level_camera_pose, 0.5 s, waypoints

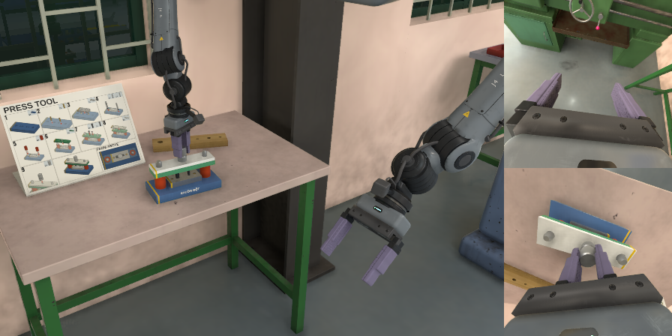R -212 720 1421, 1 100 -1, -51 -1 -86, 28. L 182 595 732, -59 67 -44, -60 0 80, 94. Base. Camera 854, 1 48 88, 100 -1 0
R447680605501600499449499414028 L545649433441567456440500580094 B500500500

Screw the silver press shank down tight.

R447680605500600499402500479016
